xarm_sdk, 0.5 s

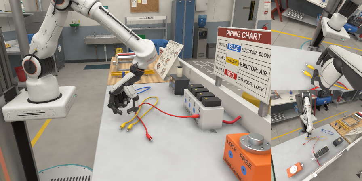R 477 -212 55, 12 -22 -97, -89 41 -20, 9, tips 24 45 154, 25 89 157, 9 62 105, -14 57 94, -30 55 85. Base. Camera 462 -1025 460, 7 94 -34, 100 -9 -3
arm.set_servo_cartesian([476.7, -212.0, 55.3, -168.1, -8.4, -116.7])
arm.set_gripper_position(59)
arm.move_thumb(24.3, 44.7, 154.3)
arm.move_index(24.8, 89.2, 156.6)
arm.move_middle(8.9, 61.7, 105.0)
arm.move_ring(-13.8, 56.8, 94.0)
arm.move_little(-30.0, 55.1, 85.0)
base.move(0.0, 0.0, 0.0)

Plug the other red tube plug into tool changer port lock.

arm.set_servo_cartesian([471.7, -211.4, 42.5, -168.3, -8.3, -120.0])
arm.set_gripper_position(58)
arm.move_thumb(23.9, 44.7, 154.3)
arm.move_index(24.7, 88.8, 156.2)
arm.move_middle(8.8, 62.2, 104.9)
arm.move_ring(-13.9, 57.6, 93.3)
arm.move_little(-29.7, 55.0, 85.0)
base.move(0.1, 0.0, 0.0)
